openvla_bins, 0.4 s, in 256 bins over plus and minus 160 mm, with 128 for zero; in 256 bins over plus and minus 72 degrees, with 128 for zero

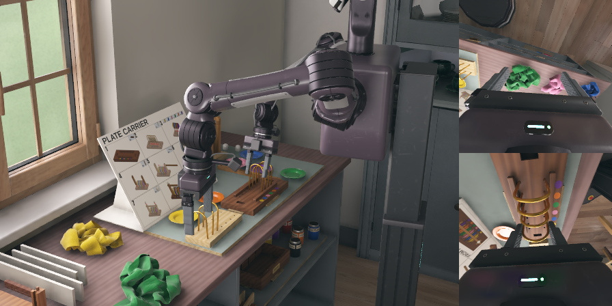R 92 66 2224, -16 98 9, 87 18 -47, 53. L -71 150 1506, 0 93 37, -31 35 -88, 110. Base. Camera 973, 0 -93 -36

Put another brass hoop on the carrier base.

128 138 132 128 128 128 102 128 128 128 128 128 128 255 128 128 128
